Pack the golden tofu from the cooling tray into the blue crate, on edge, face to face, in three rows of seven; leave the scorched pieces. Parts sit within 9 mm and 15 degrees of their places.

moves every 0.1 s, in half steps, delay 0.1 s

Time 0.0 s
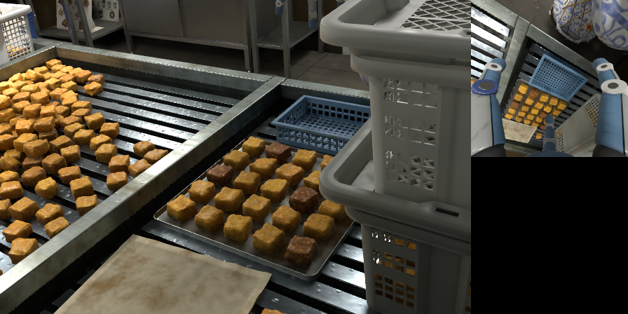C530 R535581541501600500582499442142t500418647i571541647m429541647e599494585

hold
B504500500
B512500500
B521500500
B523500500
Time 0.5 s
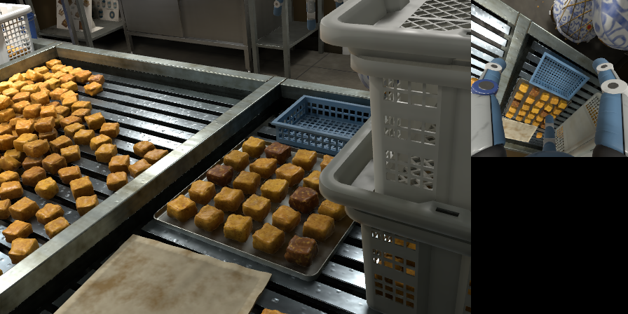C530 R532581537501600500582499442142t500418647i571541647m429541647e596494581

B518500500
hold
hold
hold
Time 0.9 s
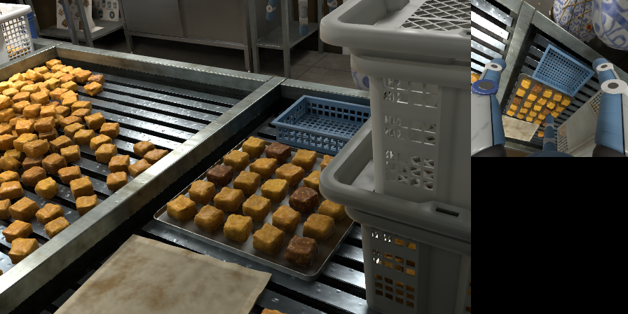C530 R529581533501600500582499442142t500418647i571541647m429541647e593494577

hold
hold
hold
hold
R500510500e500510500
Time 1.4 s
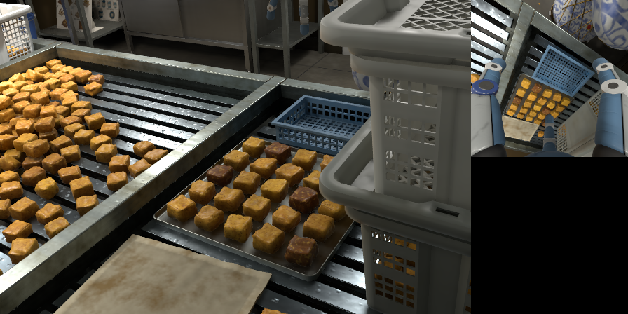C530 R529581533501600500582499442142t500418647i571541647m429541647e593494577

R500526500e500526500
R500540500e500538500
R500550500e498542499
R500550500e498542499
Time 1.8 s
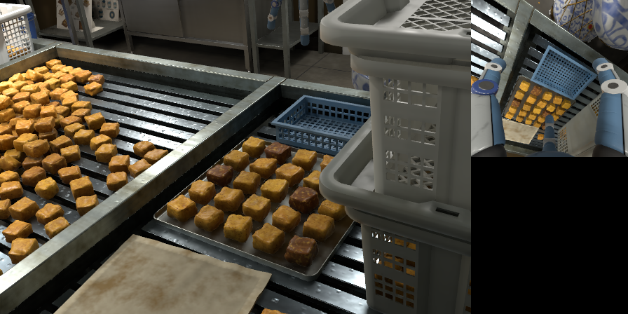C530 R529589533501600500582499442142t500418647i571541647m429541647e593501577

R500542500e500542500
R500540500e500540500
R500540500e500540500
R500530500e504540502
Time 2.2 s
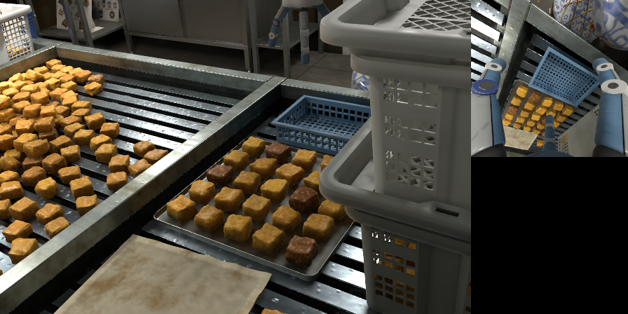C530 R529599533501600500582499442142t500418647i571541647m429541647e593511577

R500514500e505528503
hold
hold
hold
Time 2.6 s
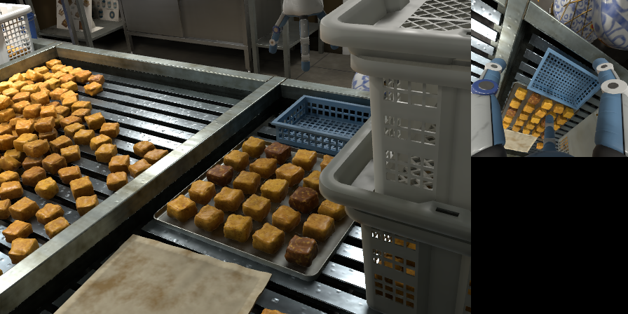C530 R529601533501600500582499442142t500418647i571541647m429541647e594514577

hold
R496506494501512498500t500502500i499499500m501499500
R491510487502528496500t500507500i494497500m506497500
R485516480501540494500t500512500i490494500m510494500
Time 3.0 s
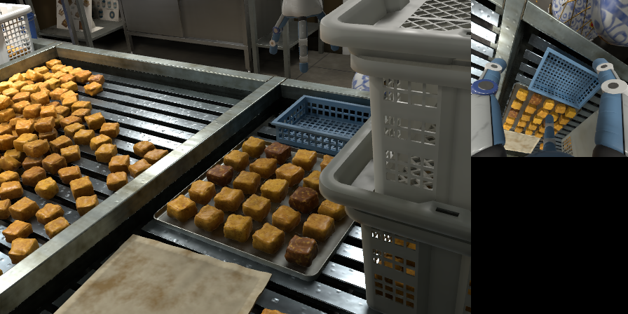C530 R528602532502600501575499434142t500421647i569539647m431539647e591514576

R483520476501548494500t500511500i490495500m510495500
R479522474501554494500t500509499i491495499m509495499
R479522474500556491500t500506500i491495500m509495500
R479524474498558490500t500505500i491494500m509494500
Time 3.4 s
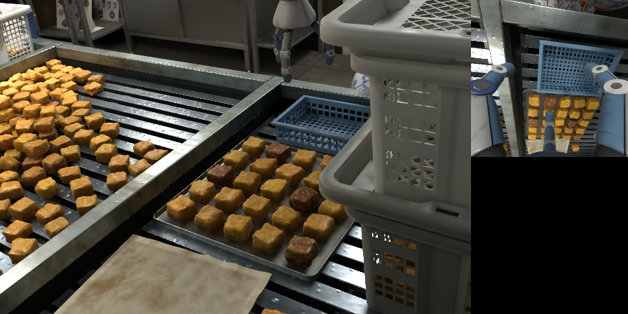C530 R524607526508600500543496410114t500434647i556533647m444532647e582516571

R475524473497558492500t500505500i490494500m510494500
R475522473496556494500t500507500i490494500m510494500
R476522475495558493500t500508500i490494500m510494500
R476522475495558493500t500508500i490494500m510494500
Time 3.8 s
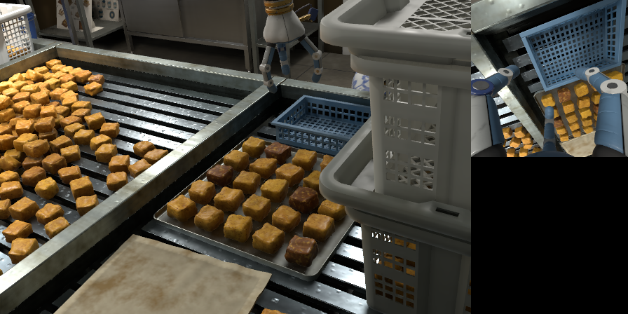C530 R519612520513599493499493400091t500442647i544525647m456525647e574519567

R475524475494558495500t500508500i490494500m510494500
R474524476494556495500t500508500i495497500m505497500
R473522478494556495500t500508500i495497500m505498500
R473522478491558496500t500511500i496498500m504498500
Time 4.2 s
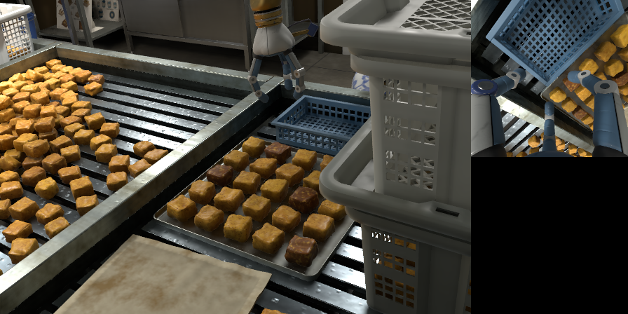C530 R512618514512598482451490413069t500453647i535520647m465520647e569521563

R474522481490558497500t500503500i495497499m505497499
R474522481492556498500t500515497i480488493m520488493
R474522481492558498500t500504500i499500500m501500500
R474522481489558499500t500509498i493496498m507496498
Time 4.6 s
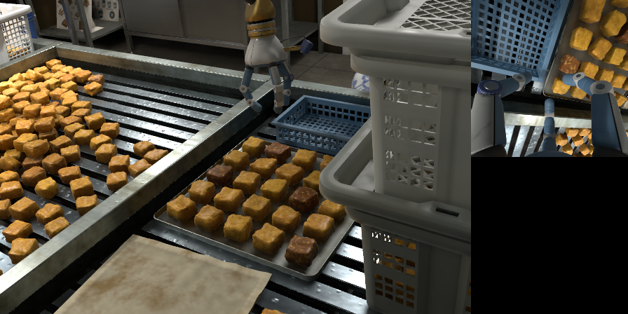C530 R507622510505596474421487439043t500465645i523513644m477513644e567523562

R475522483491558500500t500498501i509506503m491505503
R476522482490556502500
R476520482490556502500
R478518485492554503500
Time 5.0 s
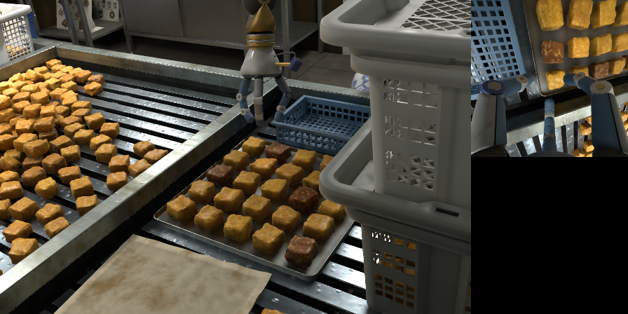C530 R500628505489594468402484485057t500463646i531519647m469518647e566524559

R480516486494548504500
R485512489494538504500i501500500
R490508493496526503500
R495504497499514502500
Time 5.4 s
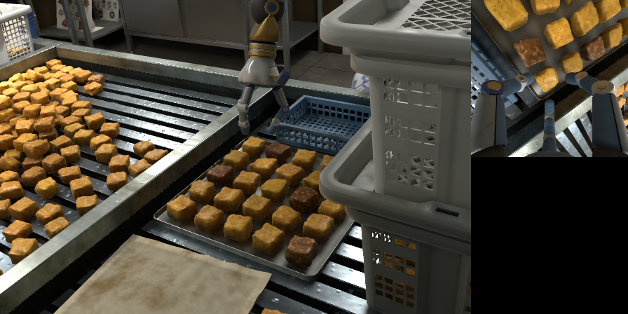C530 R497630503480593469402482510058t500463646i532519647m468518647e568524555

hold
hold
hold
R500518500500502500500
R500532500502504501500
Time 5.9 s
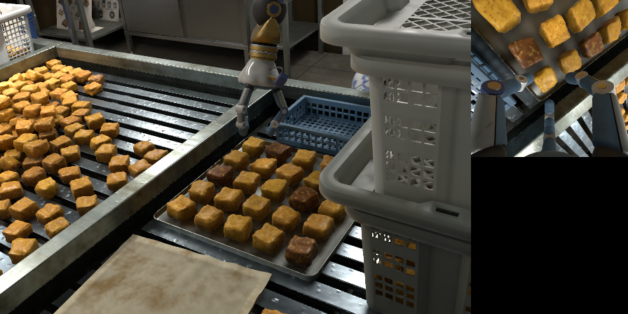C530 R497631503479593469403482512058t500463646i532519647m468518647e567525555

R494530495
R490520489
R494510490
hold
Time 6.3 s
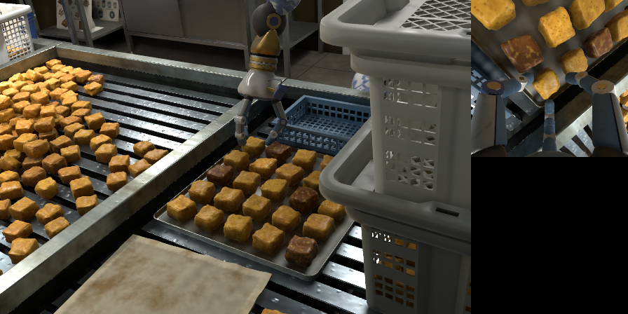C530 R495637502478593471403481514058t500463646i532519647m468518647e564527552

R500498500500502500500
hold
R500500500500500500500
Rt500502500i497498500m503499500
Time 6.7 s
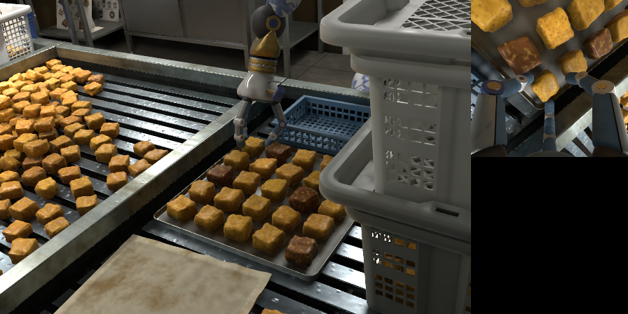C530 R495637502478593471403481514058t500463646i532519647m468518647e564527552

Rt500504500i496497500m504497500
Rt500504500i496497500m504497500
Rt500504500i496498500m503498500
Rt500501500i499500500
hold
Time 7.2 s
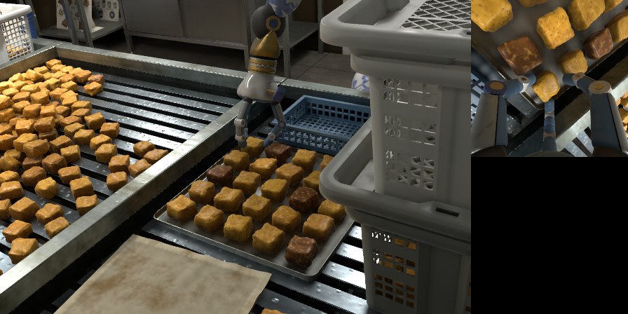C530 R495637502478593471403481514049t500467647i528516647m472517647e564527552

R500496500t500499500
R501480503498496499500
R504460506496490500500t500502500i499499500
R509440509493484501500
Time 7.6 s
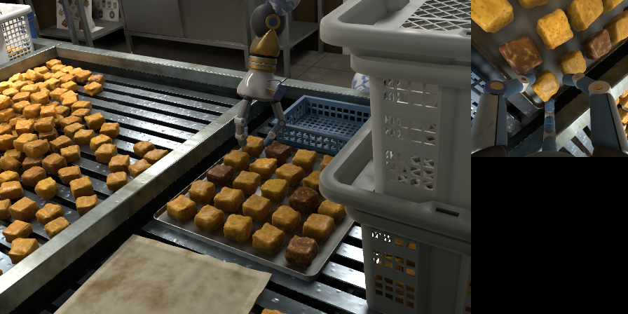C530 R495632502479592468402482511050t500466647i528516647m472516647e566525554

R517430510488478501500
R538438509485466499500m501498499
R559456511481456498500
R573468510476450495500
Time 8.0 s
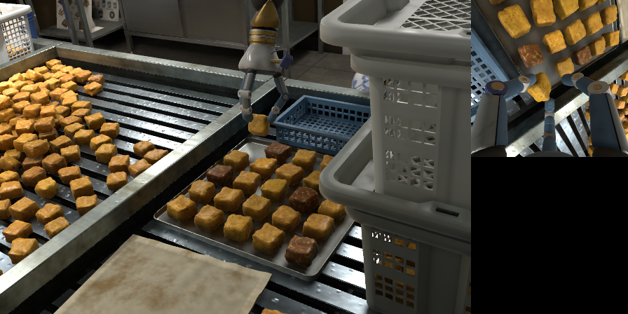C530 R502620504486589456402481493048t500467647i527515647m472516647e572520566

R577476510474450494500
R578484508476450491500
R578492508477448487500
R576498508478448485500m501499500
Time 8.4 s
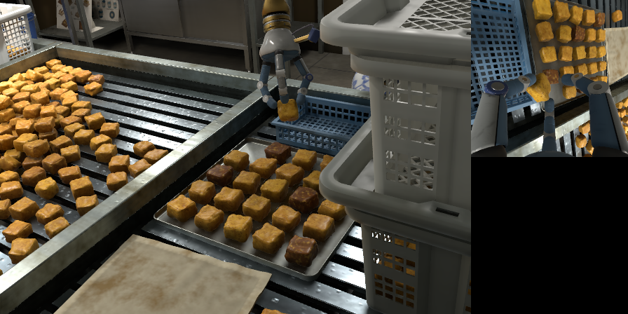C530 R520615505510579440410481461048t500467647i527515647m472516646e573518572

R578502508479448483500
R578504508481448480500
R578504508482450478500
R576504508484450477500
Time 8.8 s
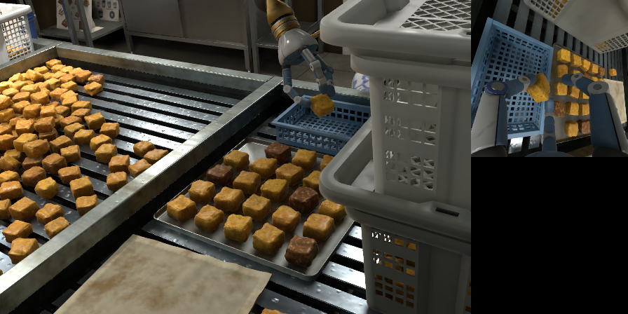C530 R538615507543566438429483432048t500467647i527515647m472516647e567521571

R577506506489450477500
R569506504492454476500
R560504504494462480500
R546504502497470483500
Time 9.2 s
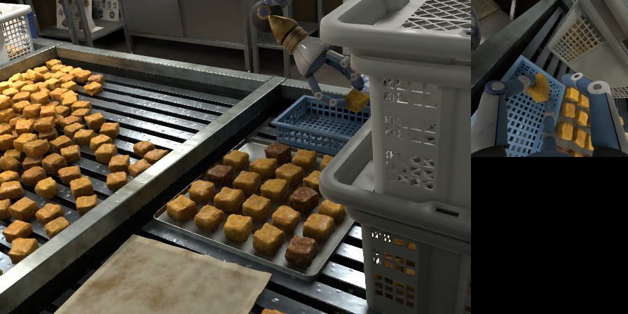C530 R554615508572551453453485413048t500467647i527515647m472516647e559525567

R535502501497478488500
R517502501499488493500
hold
hold
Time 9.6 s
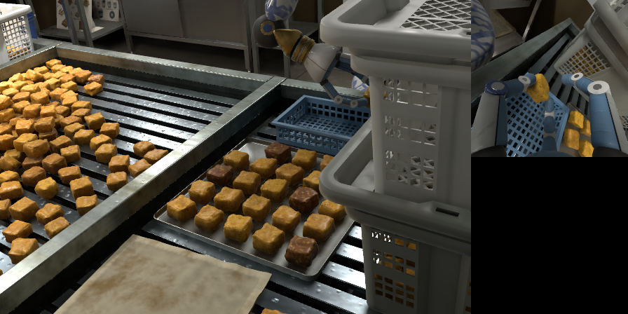C530 R561615509581545463465487407048t500467647i527515647m472516647e556528565

hold
R502500496507496512500t500502499i498499499m503498499
R503502493516492523500t500503499
R509504491519488529500t500504499i497499499m504498499
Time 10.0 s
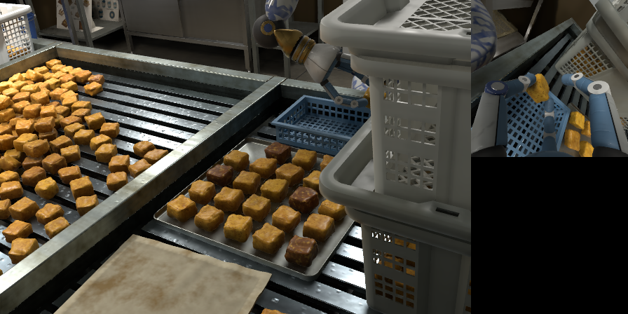C530 R561616508578554468469490406046t500467646i526515646m473516646e559526564

R509506491521486530500m504497499
R510508489520488532500
R507510490520488532500
R509510491522486533500m502497499
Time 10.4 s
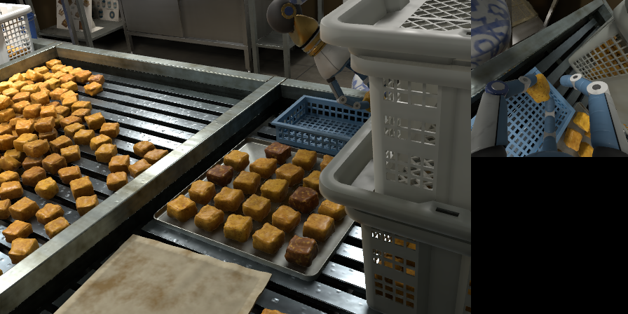C530 R563618507567572484479498402044t500468646i524514646m474516646e568522562

R510514489522486533500
R513520491521488530500
R513526491519488529500
R513532491517488528500
